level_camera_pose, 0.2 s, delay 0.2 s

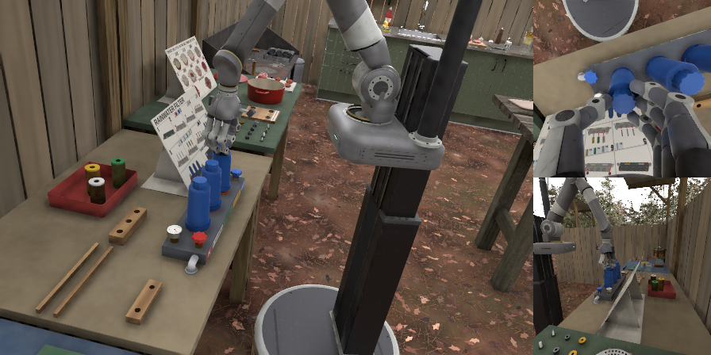R -72 600 1283, 0 100 0, -50 0 -86, 36, tips 0 -28 176, 30 21 177, 0 31 179, -30 21 177. Base. Camera 813, 6 48 87, 99 -12 0
R482650571500600500450500414036t500500500i500500500m500500500r500500500 B500500500

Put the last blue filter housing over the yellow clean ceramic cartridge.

R482650571500600500401500485021t500508498i500501500m500487497
